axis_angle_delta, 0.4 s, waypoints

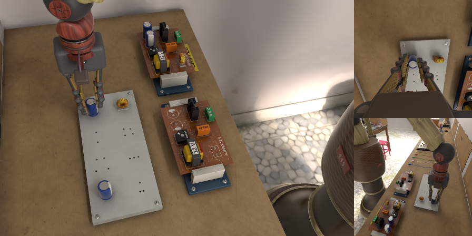R 770 -150 59, 1 0 -100, -98 -21 0, 23. Camera 638 355 676, -8 -59 -80, -100 5 7

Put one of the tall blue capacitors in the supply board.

position: -1.3 0.3 3.8; rotation: 0.00 0.00 1.00 5.9; gripper: 1.7
